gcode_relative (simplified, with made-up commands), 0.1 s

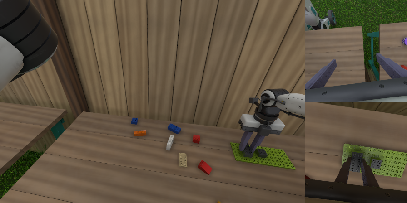R 606 -355 35, 0 0 -100, -8 -100 0, 30. L 329 501 256, 0 0 -100, 0 100 0, 128. Base. Camera 158 9 552, 83 9 -56, 11 -99 0

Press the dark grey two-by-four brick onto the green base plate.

T1 G91 G1 X-0.2 Y-0.3 Z-1.4 A0.0 B0.0 C0.0 S0.1
